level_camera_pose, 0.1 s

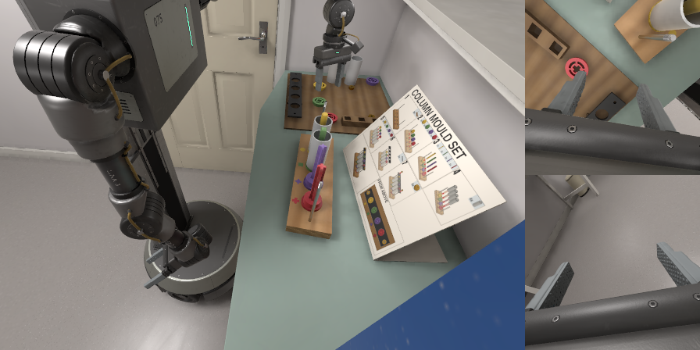R -374 900 348, -81 37 -46, -32 39 87, 110. L 230 424 795, 6 99 -11, -91 1 -41, 67. Base. Camera 1487, 2 74 67, 100 -2 0
R406725337419537454468539587110 L558606449506599489409501459067 B500500500

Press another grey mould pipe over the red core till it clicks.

L567608463513598484420501441068
